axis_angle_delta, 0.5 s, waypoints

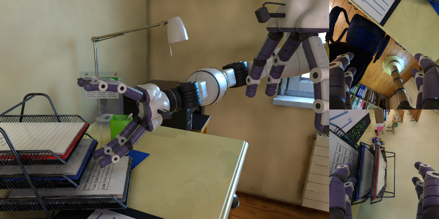R 1012 328 212, 78 61 -11, 9 6 99, 202, tips 29 -117 235, 29 117 235, -29 117 235, -29 -117 235. L 520 430 326, 0 0 -100, 32 -95 0, 202, tips 29 117 235, 29 -117 234, -29 -117 234, -29 117 234. Camera 758 1006 487, 8 -95 -32, -100 -9 1

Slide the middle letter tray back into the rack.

right position: 3.1 0.4 0.1; rotation: -0.31 -0.53 -0.79 0.3; thumb: 0.0 0.0 0.0; index: 0.0 0.0 0.0; middle: 0.0 0.0 0.0; ring: 0.0 0.0 0.0
left rotation: -0.96 -0.29 0.02 0.2
